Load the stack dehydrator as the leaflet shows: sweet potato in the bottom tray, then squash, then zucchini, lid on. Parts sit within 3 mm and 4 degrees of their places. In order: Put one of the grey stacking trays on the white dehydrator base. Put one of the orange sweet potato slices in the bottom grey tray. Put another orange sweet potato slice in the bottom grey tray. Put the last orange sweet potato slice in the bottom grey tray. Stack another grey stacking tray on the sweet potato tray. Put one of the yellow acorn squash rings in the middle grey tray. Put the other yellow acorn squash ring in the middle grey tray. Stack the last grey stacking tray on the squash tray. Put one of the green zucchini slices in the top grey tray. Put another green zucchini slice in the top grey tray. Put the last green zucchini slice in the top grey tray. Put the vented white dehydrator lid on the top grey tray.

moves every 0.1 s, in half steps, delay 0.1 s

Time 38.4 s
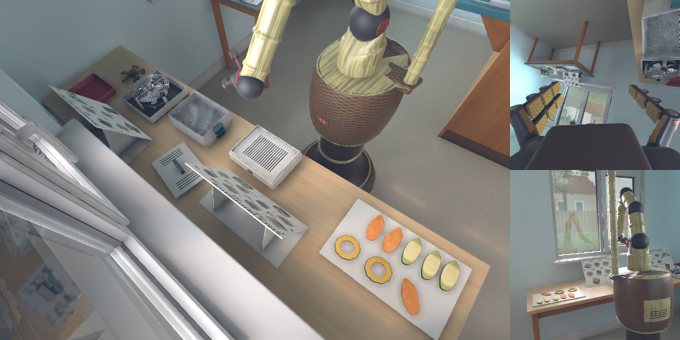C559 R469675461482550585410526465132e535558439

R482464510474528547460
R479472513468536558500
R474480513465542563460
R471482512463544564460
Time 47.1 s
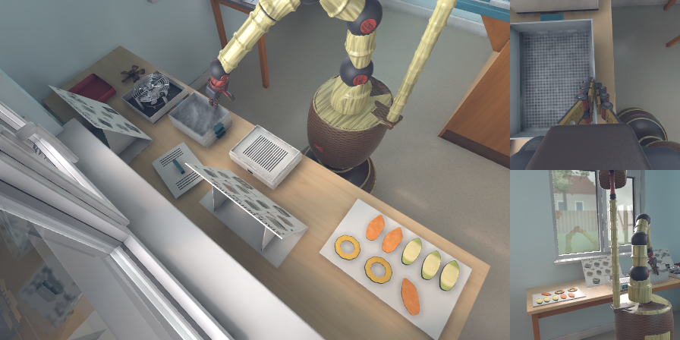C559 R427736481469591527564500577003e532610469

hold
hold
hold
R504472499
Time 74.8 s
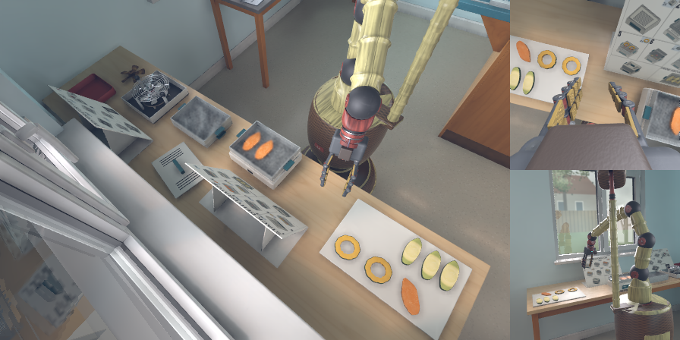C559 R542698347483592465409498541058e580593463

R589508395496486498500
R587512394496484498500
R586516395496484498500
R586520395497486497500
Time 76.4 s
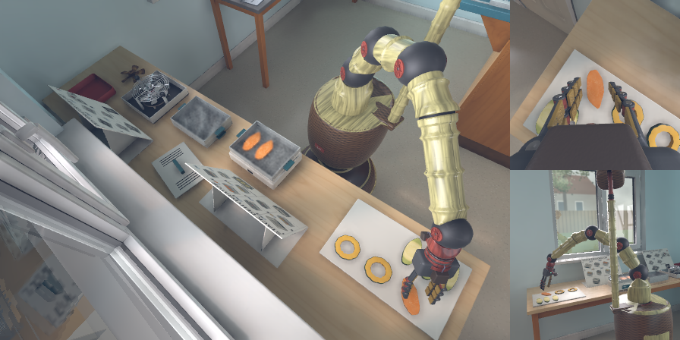C559 R598739270496591459400499507058e591627393

hold
hold
hold
R500518506
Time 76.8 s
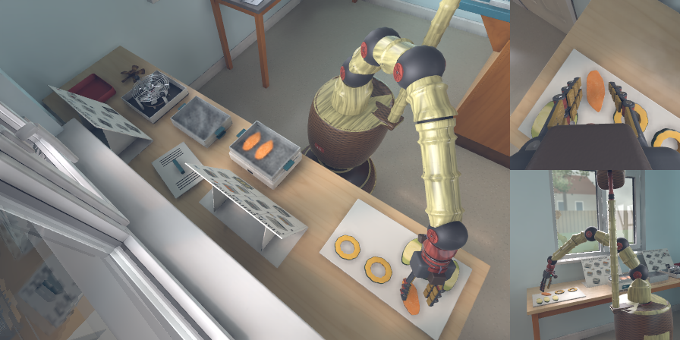C559 R598741270497591458400500507058e591629392

R499538508
R499546508500502500500
R500532506
R501512504
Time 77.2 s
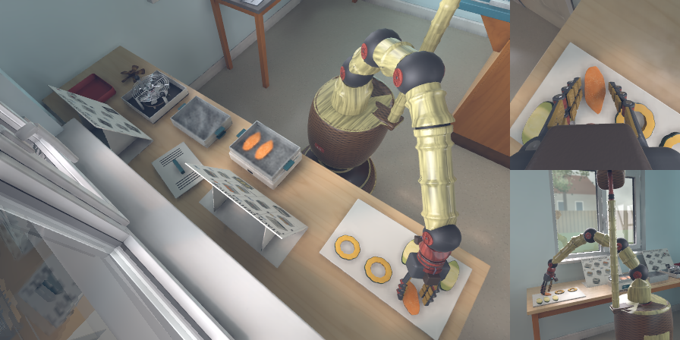C559 R598749270497591458400500508058e591632390

R501500504
R500500503
R500500503500500500486
hold
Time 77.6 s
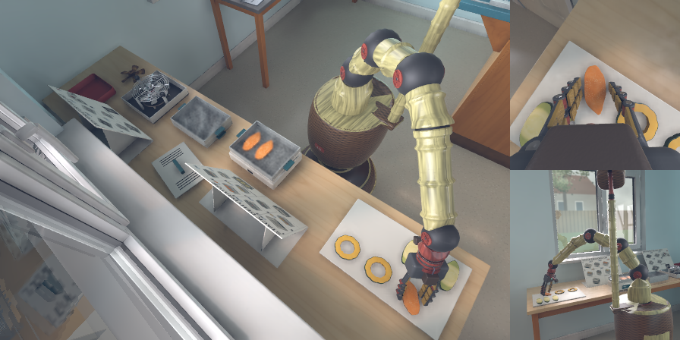C559 R598750271497591458400500508058e591633389

hold
hold
hold
R497500503
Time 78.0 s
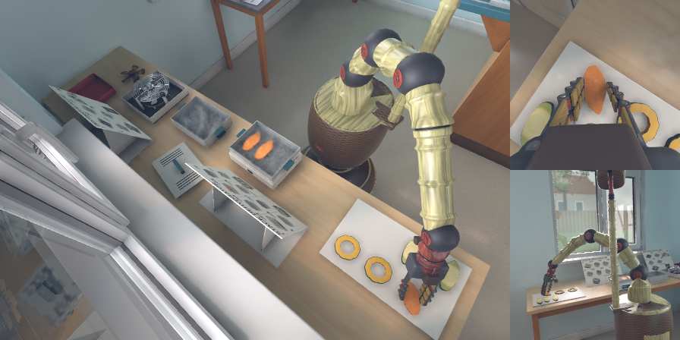C559 R598750271497591458400501508047e591633389

hold
hold
R498474504
R494448511
R474422534500504500500
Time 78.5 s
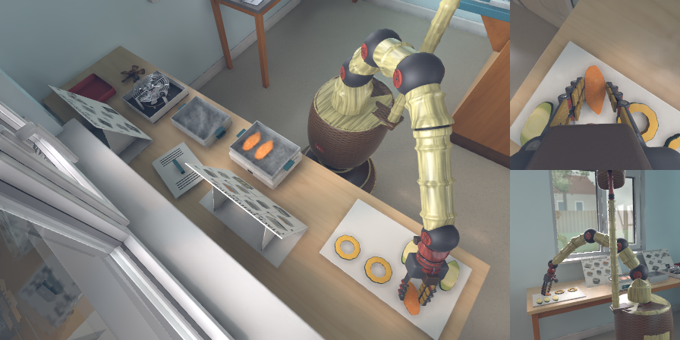C559 R598749271497591458400500508046e591632390

R452422566501510501500
R432432589503514500500
R426450600503516500500
R420464606503518500500
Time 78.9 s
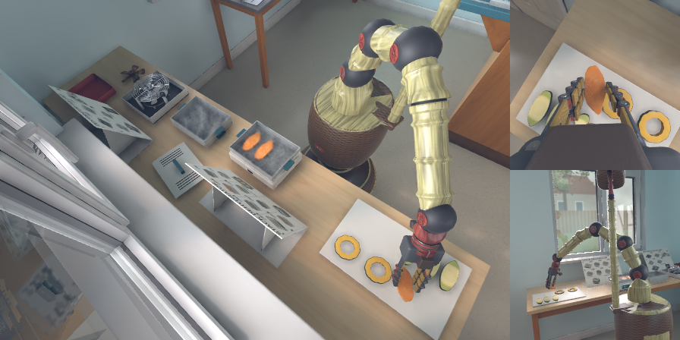C559 R590735282495591458401500513046e587620402

R421470607503520500500
R420474608503518500500
R420476608503518500500
R420480608503516500500
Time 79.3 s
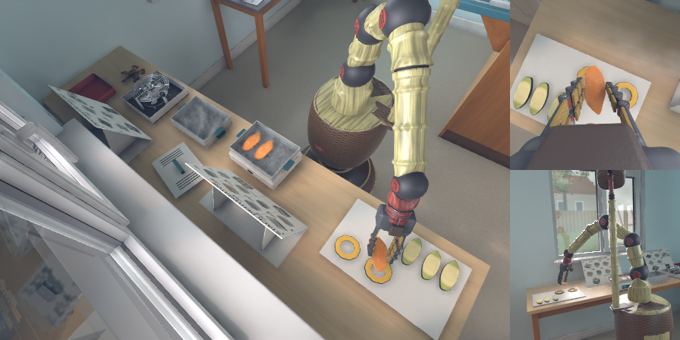C559 R575729300491591460403501525046e582609419

R420480608503516500500
R418484610503516500500
R418486610503516500500
R418488610501516501500
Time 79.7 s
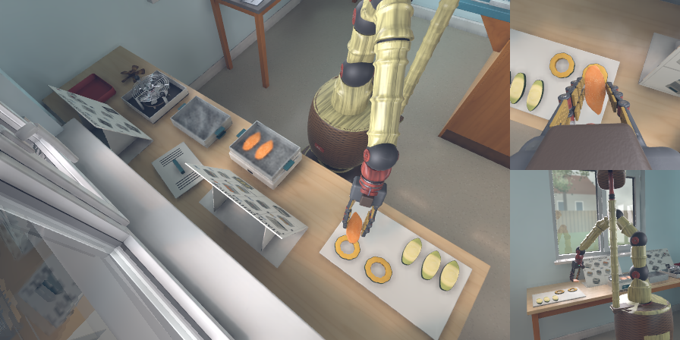C559 R557726324486591461407501536046e578602435

R417488608501516501500
R418488610501516501500
R418490610504516502500
R418492610503516503500
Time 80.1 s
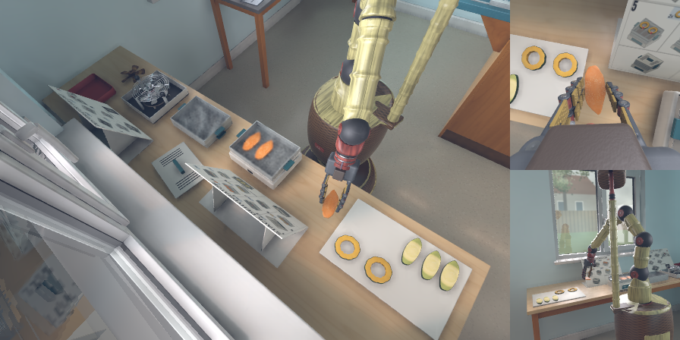C559 R540724346482591463411502546046e576598451

R417492608501516501500
R418494610501518501500
R417494611501518501500
R417496611500518503500
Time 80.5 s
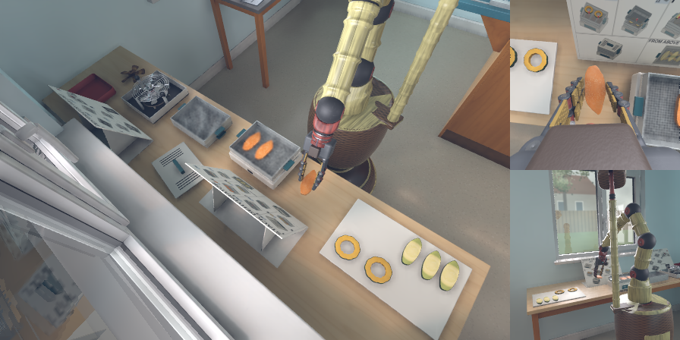C559 R523723367478591465417501555046e578596464

R417498608500518503500
R421502604501516501500
R426502597501514501500
R441504579501510501500
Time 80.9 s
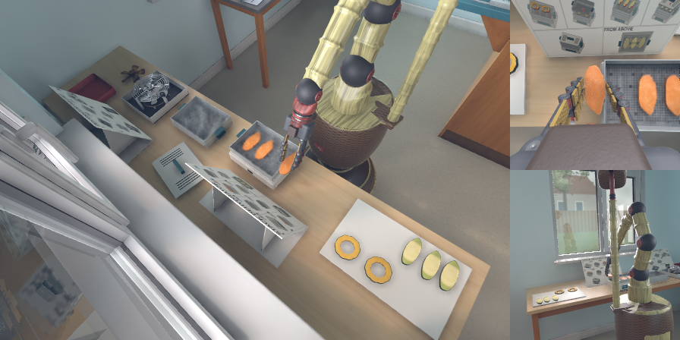C559 R507723389474591466423502564046e581595471

R460506557
R478504530
hold
hold
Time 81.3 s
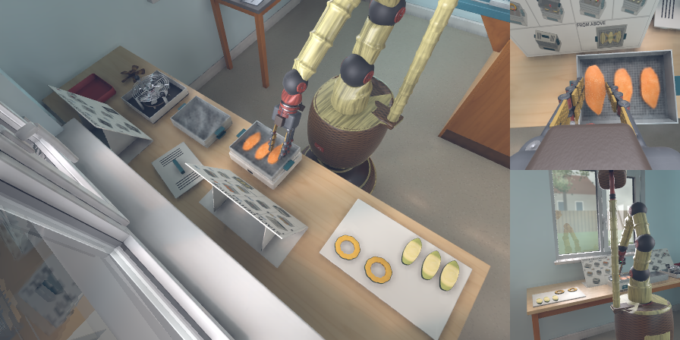C559 R498724400473591467426502567046e581596471

hold
R501518504501502501500
R501536504501504501500
R503546503
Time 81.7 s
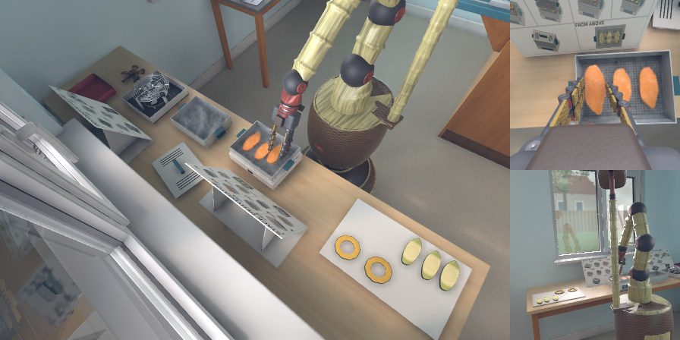C559 R498725400472591468426501568046e580596471

R501536501500502503500
R501528504
R502520506
R501510504
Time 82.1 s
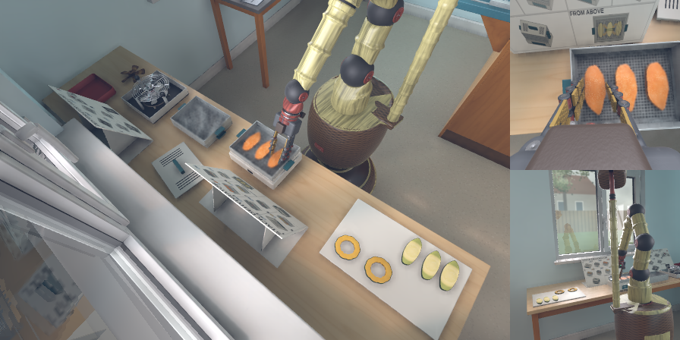C559 R498734400470591470427499569046e576597467

hold
hold
hold
R500498503
R500498500500498500500
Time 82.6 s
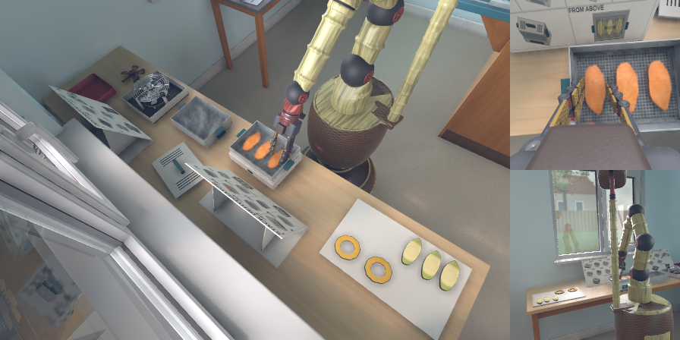C559 R498735401470590469427500569046e575598467

R500498500500496500508
R500498503500498500500
R501498504500502500500
hold
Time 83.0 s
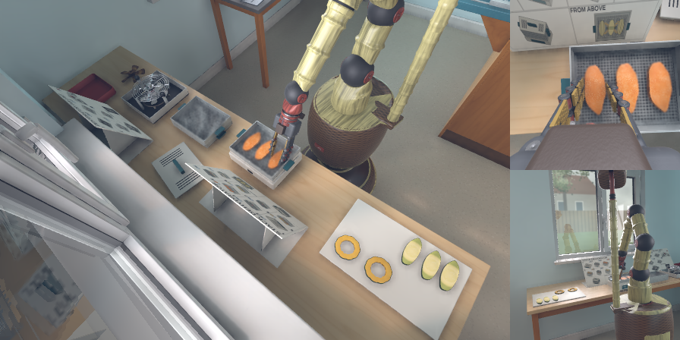C559 R498735400471591469426500568047e575598467

hold
hold
hold
hold
R499472501
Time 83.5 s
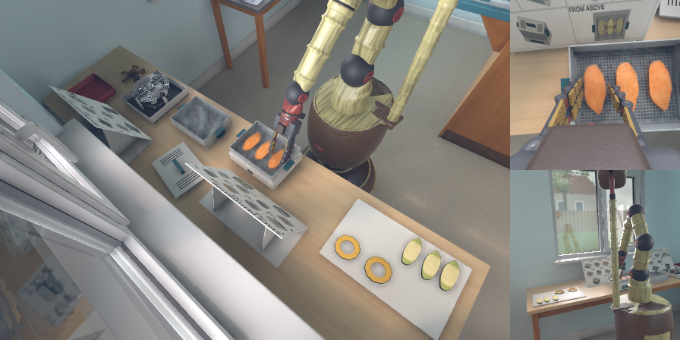C559 R498735401471591469427500568054e575598467

R497444503500500500472
R489416512499506499500
R481412527500512497500
R457422548502526493500
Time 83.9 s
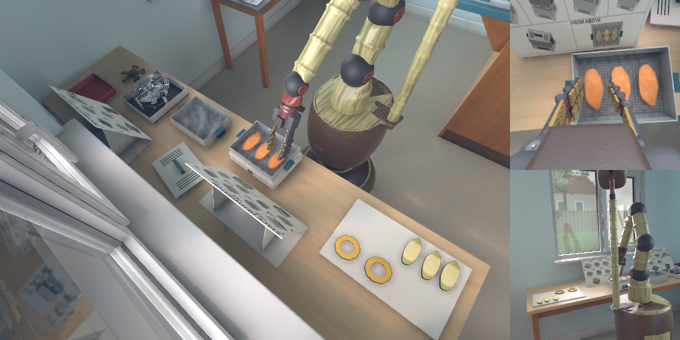C559 R497724402471591470429500570051e580596471

R440444569505540490500
R427464580505550488500
R427474586506552489500
R425482587506550492500
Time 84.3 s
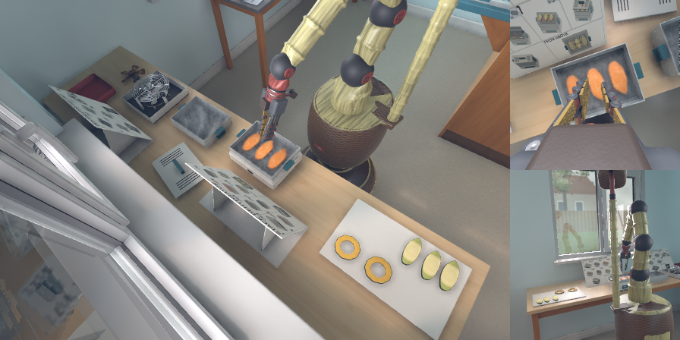C559 R485713415470593479451503587026e583594473

R426486589506548495500
R425492590506546498500
R425494590506546500500
R426498589506544500500
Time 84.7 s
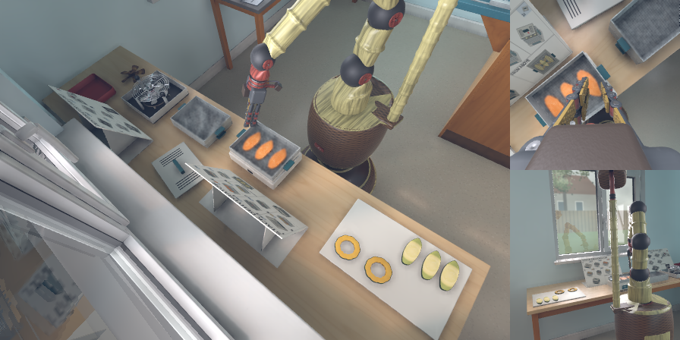C559 R470711433470595492481502598026e576593470

R425500587506544500500
R425504587505544503500
R426510589507544505500
R428514588505544506500
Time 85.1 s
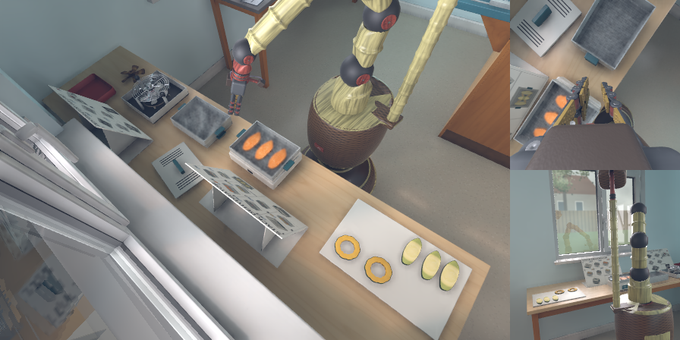C559 R454712450469595504511500599026e565594468

R427518586504548507500
R428526585505550509500
R431534582506552510500
R439546576506548513500
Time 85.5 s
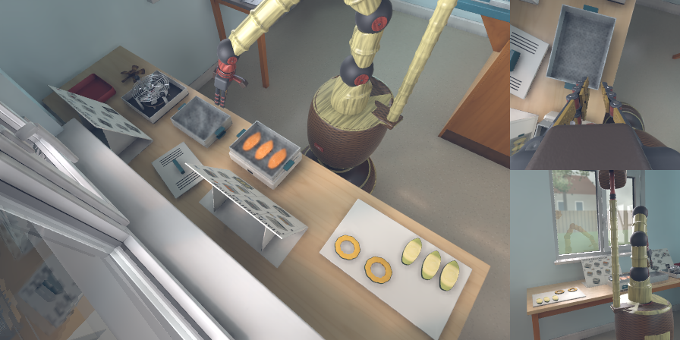C559 R439717467469594516543498590026e551598468

R448554565505540512500
R466554543504524510500
R484546522502512506500
R498526507
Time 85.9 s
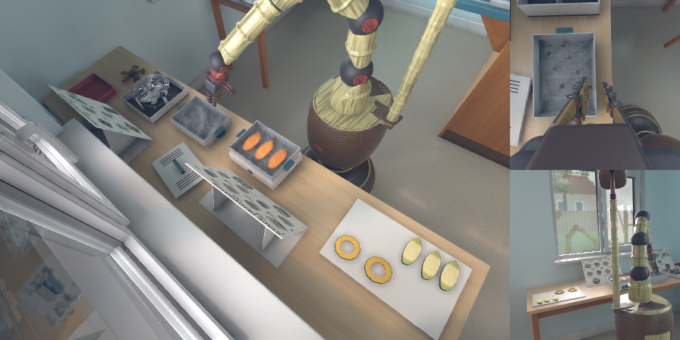C559 R429728479469591526563500577026e538605468

hold
hold
R501498499
hold
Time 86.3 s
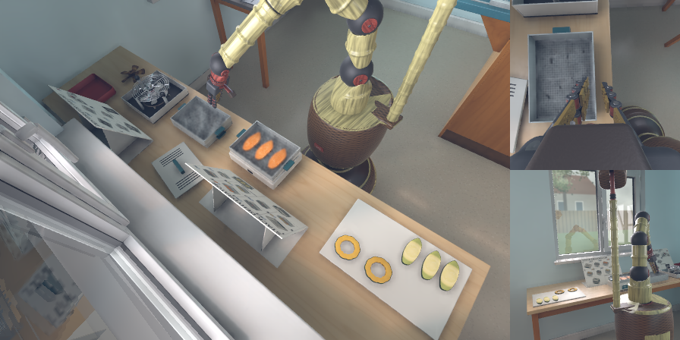C559 R429730479469591527564500577026e536606468

hold
hold
R504496499
hold
hold
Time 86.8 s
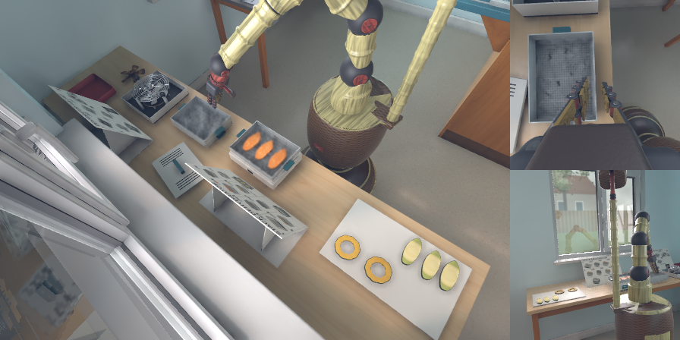C559 R429730479469591527564500577026e536606468

hold
R494514505
R488530511
R492546509
R498546504
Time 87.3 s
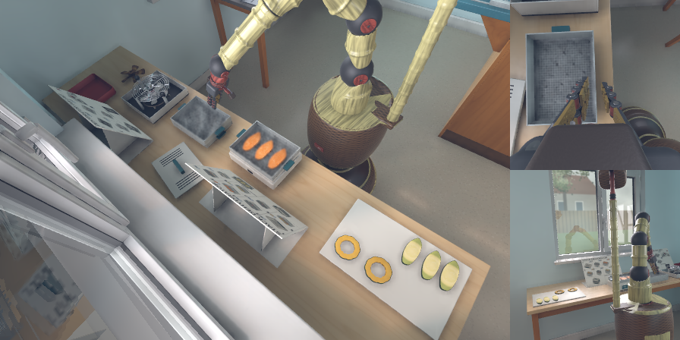C559 R428733480469591527564500577026e533608468

R503540500
R503528500
R503514500
hold
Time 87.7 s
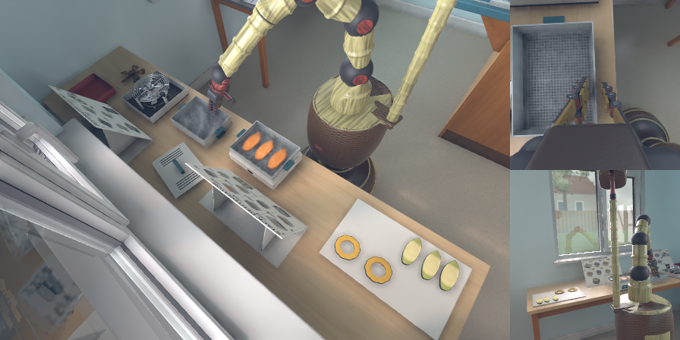C559 R427742481469591527564500577026e528612468

hold
R503496500500500500474
hold
hold
hold
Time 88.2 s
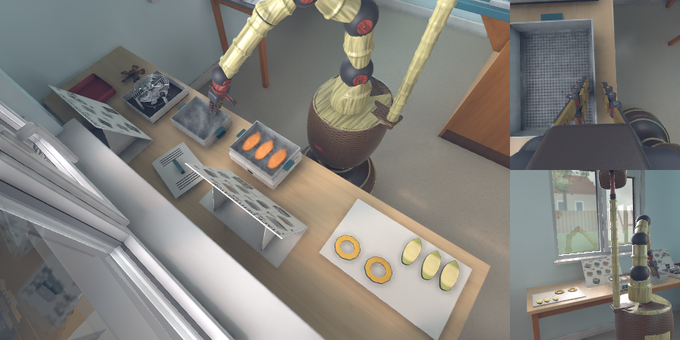C559 R427743481469591527564500577026e528612468

hold
hold
hold
hold
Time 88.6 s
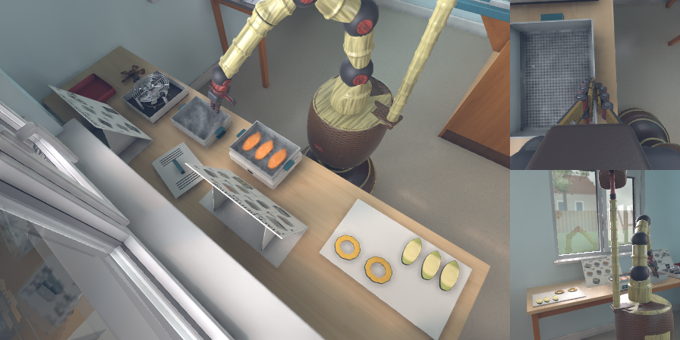C559 R427743481469591527564500577004e528612468

hold
hold
hold
hold
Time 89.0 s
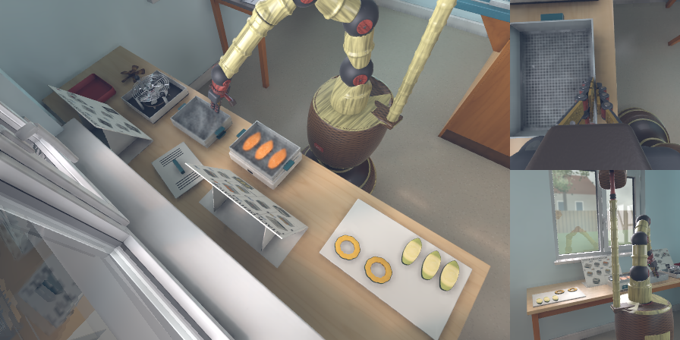C559 R427743481469591527564500577002e528612468

hold
hold
R503494500
hold
R503494500
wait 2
R503468500
R507440496
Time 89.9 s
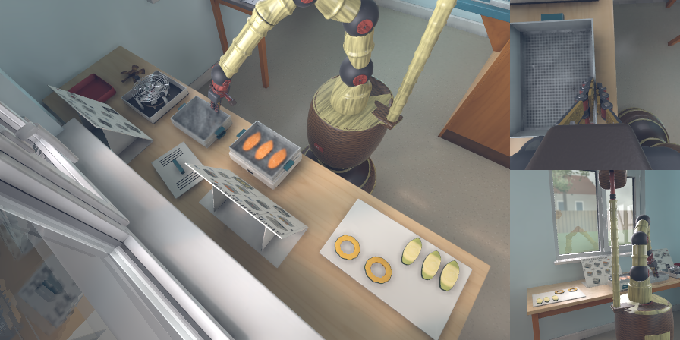C559 R427743481469591527564499577002e528612468

R524414482
R546414465500502503500
R564422449
R579440438
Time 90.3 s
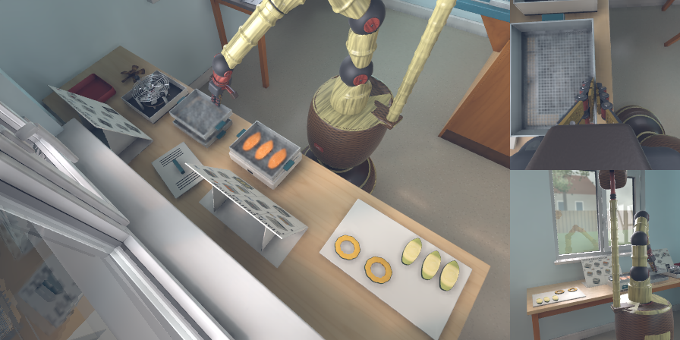C559 R433727476468591527565500576002e538605468

R586456432499502501500
R588468430
R591476428
R591480428497500500500
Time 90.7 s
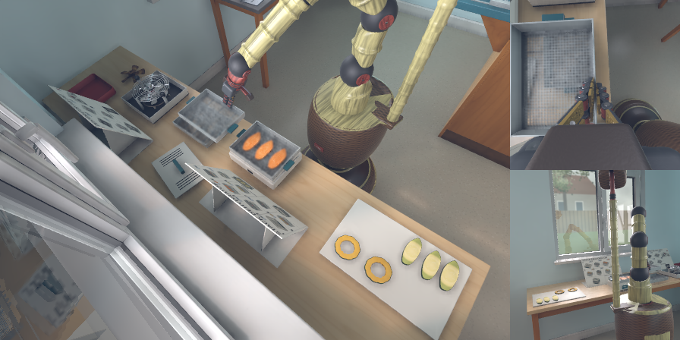C559 R448720464467590527565501576002e556599466

R592484426499502501500
R594488428
R594492428497502500500
R592496429496500501500
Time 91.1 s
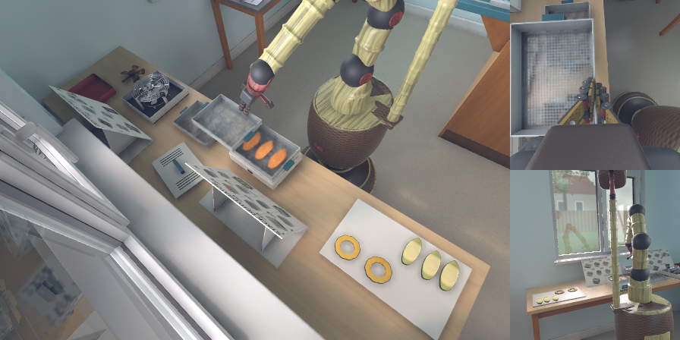C559 R467717450466590528566502575002e570597467

R591500428
R591502428497502500500
R589506429497502500500
R586512435
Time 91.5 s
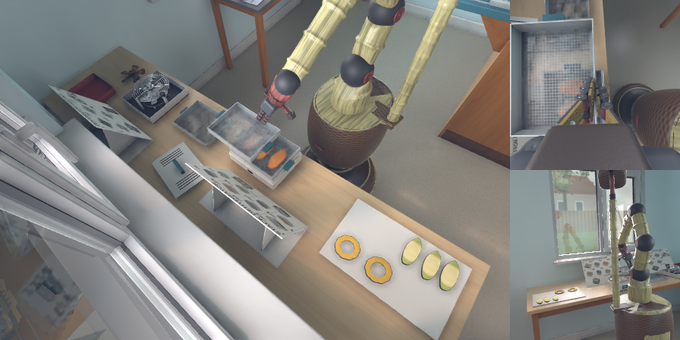C559 R488717433465590527567504574002e578597469

R570516449497500500500
R546518465
R522512483
R509504495
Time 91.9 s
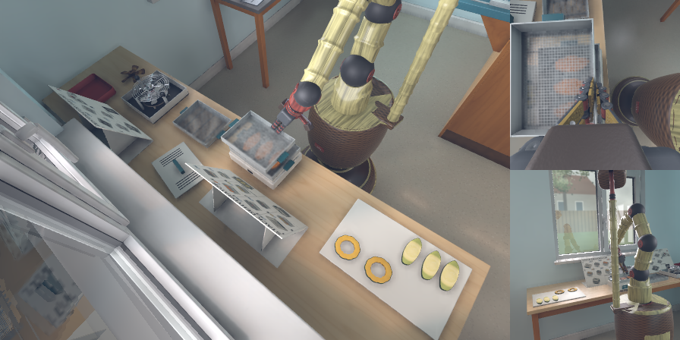C559 R500720423464590526567505575002e580597469

hold
hold
hold
hold
R499498501
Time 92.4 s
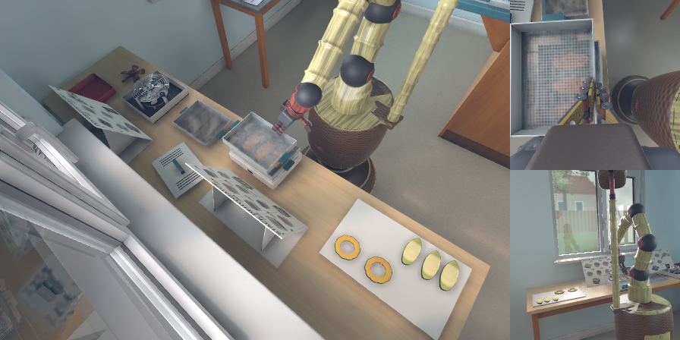C559 R501721423465590526567505574002e580597469

R497500503
hold
hold
hold
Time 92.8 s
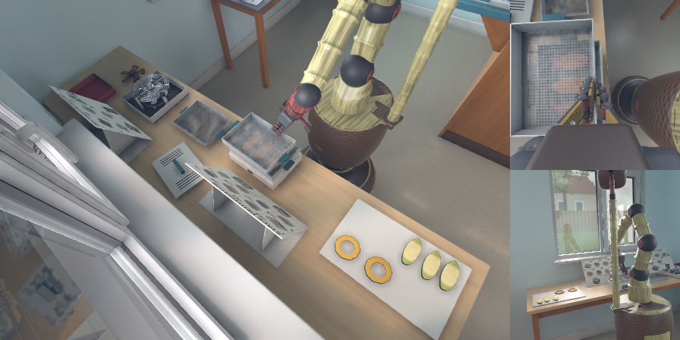C559 R500721423465590526567504574002e579597469

R508504503497500503500
R514514504
R515518505
R514514504499498501500
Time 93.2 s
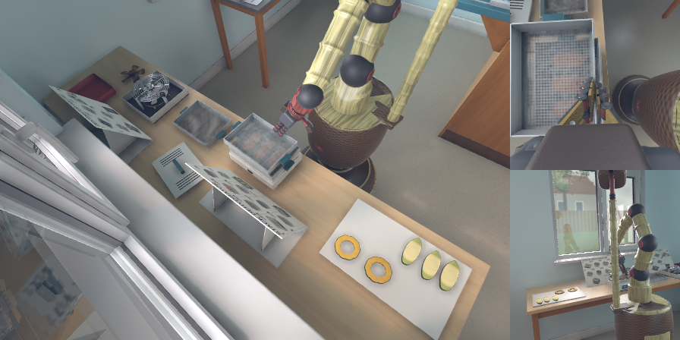C559 R502723423464590525567506574002e580598469

R510510502
R508508503
R508504503
R508502503500500497500
